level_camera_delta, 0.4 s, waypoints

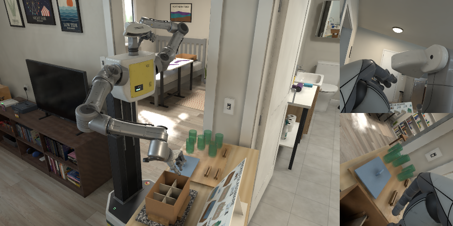R 48 744 953, 39 92 -3, 31 -10 94, 6, tips 16 35 134, 17 67 135, 7 47 80, -11 43 71. L -173 225 1612, -22 48 -85, -75 47 46, 104, tips 9 10 133, 25 -112 135, 6 -113 135, -11 -113 131. Camera 904, 0 41 91, 100 0 0

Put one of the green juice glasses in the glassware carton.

R532489649496494500499t500500500i500500500m500500500r500500500 L501500501t500500500m500500500
